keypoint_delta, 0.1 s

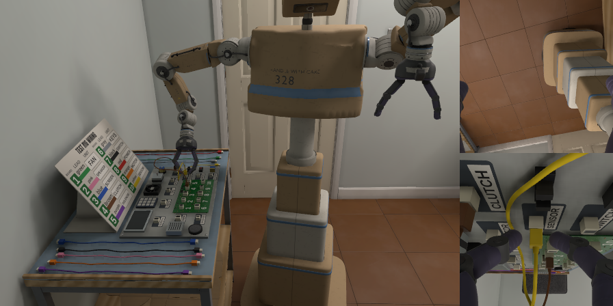R -222 734 1322, -3 75 -67, 100 -2 -6, 25, tips 0 -22 146, 0 20 147. L 466 356 912, 0 100 0, -96 0 27, 126, tips 0 75 146, 0 -74 147. Base. Camera 772, -2 45 89, 100 5 0

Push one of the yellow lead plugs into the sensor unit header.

R499482513505501501496501502t500500500i500500500 L500500500 B500500500
